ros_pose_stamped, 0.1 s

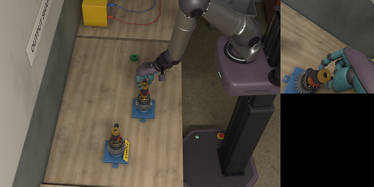R 452 -16 190, 0 0 -100, 96 -29 0, 6, tips -1 30 124, 32 59 125, 7 44 69, -10 42 62, -22 41 56. Base. Camera 576 1091 1536, -6 -62 -78, -100 7 2
pose: {position: {x: 0.4518, y: -0.0164, z: 0.1901}, orientation: {x: 0.803, y: 0.596, z: 0.001, w: 0.001}}
gripper: {position: 0.0064}
thumb: {thumb_x: -0.0009, thumb_y: 0.0304, thumb_z: 0.1243}
index: {index_x: 0.0318, index_y: 0.0593, index_z: 0.1255}
middle: {middle_x: 0.0067, middle_y: 0.0443, middle_z: 0.0693}
ring: {ring_x: -0.0096, ring_y: 0.0417, ring_z: 0.0616}
little: {little_x: -0.0220, little_y: 0.0407, little_z: 0.0560}
base: {forward: 0.0000, left: 0.0000, turn_left: 0.000}

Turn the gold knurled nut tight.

pose: {position: {x: 0.4519, y: -0.0165, z: 0.1901}, orientation: {x: 0.803, y: 0.596, z: 0.001, w: 0.001}}
gripper: {position: 0.0000}
thumb: {thumb_x: 0.0106, thumb_y: 0.0383, thumb_z: 0.1238}
index: {index_x: 0.0258, index_y: 0.0494, index_z: 0.1223}
middle: {middle_x: 0.0067, middle_y: 0.0443, middle_z: 0.0694}
ring: {ring_x: -0.0097, ring_y: 0.0417, ring_z: 0.0608}
little: {little_x: -0.0218, little_y: 0.0408, little_z: 0.0561}
base: {forward: -0.0001, left: 0.0000, turn_left: 0.000}
